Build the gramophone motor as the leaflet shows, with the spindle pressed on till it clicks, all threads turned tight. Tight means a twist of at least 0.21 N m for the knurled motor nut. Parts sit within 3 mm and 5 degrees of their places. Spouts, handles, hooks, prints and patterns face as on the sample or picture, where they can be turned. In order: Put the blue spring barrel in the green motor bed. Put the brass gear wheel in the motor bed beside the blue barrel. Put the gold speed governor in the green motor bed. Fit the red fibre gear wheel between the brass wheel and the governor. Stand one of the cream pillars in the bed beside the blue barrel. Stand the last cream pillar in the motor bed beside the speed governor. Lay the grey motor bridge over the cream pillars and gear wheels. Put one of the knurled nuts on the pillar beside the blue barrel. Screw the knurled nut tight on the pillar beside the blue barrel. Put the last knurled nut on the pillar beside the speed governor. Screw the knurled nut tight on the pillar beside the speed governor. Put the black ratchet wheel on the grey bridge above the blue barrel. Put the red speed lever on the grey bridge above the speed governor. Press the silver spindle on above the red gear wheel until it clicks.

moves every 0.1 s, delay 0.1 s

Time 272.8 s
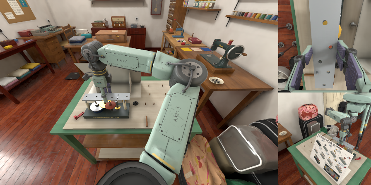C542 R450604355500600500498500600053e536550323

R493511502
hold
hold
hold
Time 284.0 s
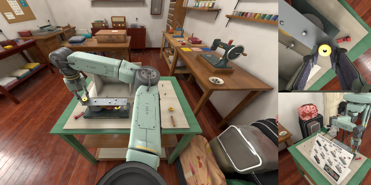C542 R420608355499600501418500442026e508563336

R500500500499528500500
R500500500499540501500
R500500500500549501500
R500500499500553501500
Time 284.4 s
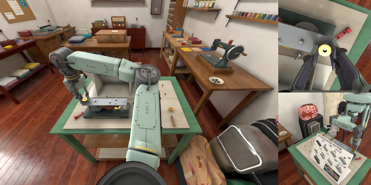C542 R420608355499600501401499489026e508560336

R499500499499556501500
R499500499499555501500
R499500500499554501500
R499500500500555501500
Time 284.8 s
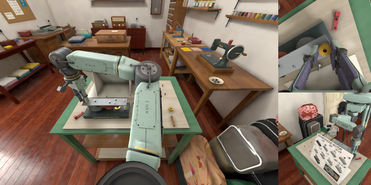C542 R420608355499600500429499570026e508556334

R499500500500555501500
R499500500500555501500
R498500500499556501500
R498500500499555501500e500500500
